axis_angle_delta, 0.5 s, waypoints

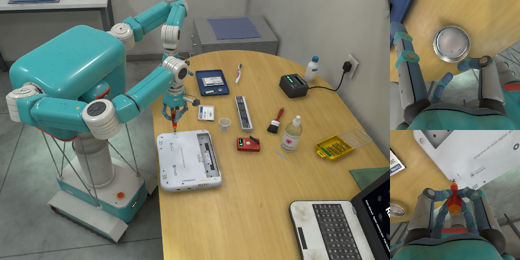R 478 15 877, -3 -1 -100, -72 -69 2, 17, tips 0 -15 121, 14 0 122, 0 15 122, -16 0 122. L 312 288 838, 0 0 -100, 58 -82 0, 17, tips 0 15 111, 93 0 111, 0 -15 112, -96 0 108. Base. Camera 921 -764 1674, -30 65 -69, 90 44 3

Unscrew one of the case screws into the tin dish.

right position: 0.0 0.0 0.1; rotation: -0.02 0.05 -1.00 1.7; gripper: 0.2; thumb: 0.0 2.9 -2.2; index: -3.9 0.7 -3.6; middle: 0.5 -3.9 -3.7; ring: 3.9 0.8 -3.4
left position: 0.0 0.0 0.0; gripper: 1.7; index: 0.3 0.0 -0.3; middle: 0.0 0.0 0.0; ring: 0.0 0.0 0.0
base: 0.0 0.0 0.0
